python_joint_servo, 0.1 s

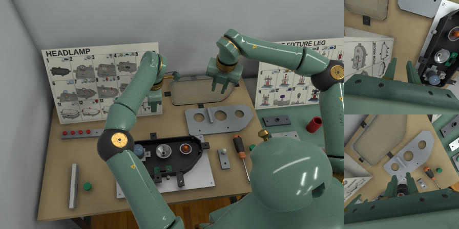R joints 140 18 -108 76 -96 111 -122, 584 -96 197, 3 -1 -100, -65 -76 -1, 24. L joints 127 18 -106 64 -105 110 -96, 644 137 127, 1 2 -100, -97 23 0, 28. Torso joints 170. Base. Camera 89 314 902, 52 -24 -82, -37 -93 4
right.servo_j([2.438, 0.307, -1.886, 1.326, -1.678, 1.933, -2.129])
right.gripper.move(0.024)
left.servo_j([2.222, 0.315, -1.853, 1.122, -1.833, 1.918, -1.668])
left.gripper.move(0.028)
torso.move(0.170)
base.move(0.000, 0.000, 0.000)

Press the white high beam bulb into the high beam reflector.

right.servo_j([2.451, 0.311, -1.939, 1.177, -1.681, 2.007, -2.090])
left.servo_j([2.234, 0.329, -1.805, 1.317, -1.832, 1.901, -1.474])
